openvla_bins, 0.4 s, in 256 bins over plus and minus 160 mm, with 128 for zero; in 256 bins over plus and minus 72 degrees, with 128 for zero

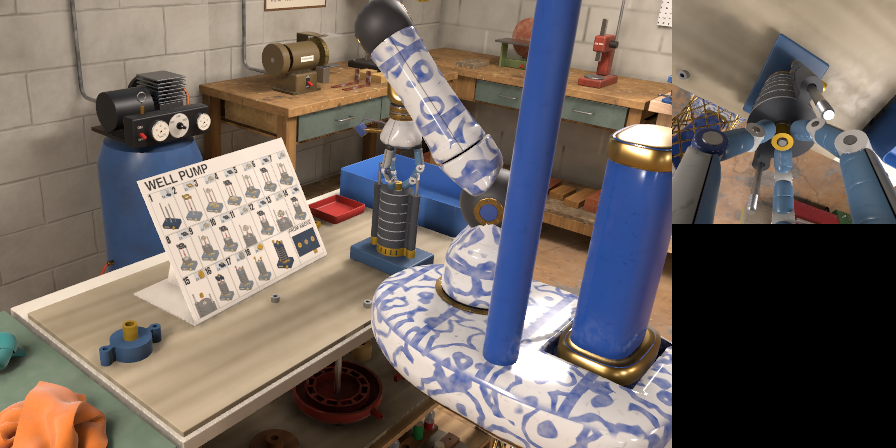R 139 -95 1536, -4 92 40, 66 -28 70, 18, tips 0 -18 146, 14 8 146, -16 8 146. Base. Camera 737, 4 -92 -40

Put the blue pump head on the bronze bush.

128 128 128 128 128 128 53 128 125 128 131 130 128 126 130 128 128 128 128
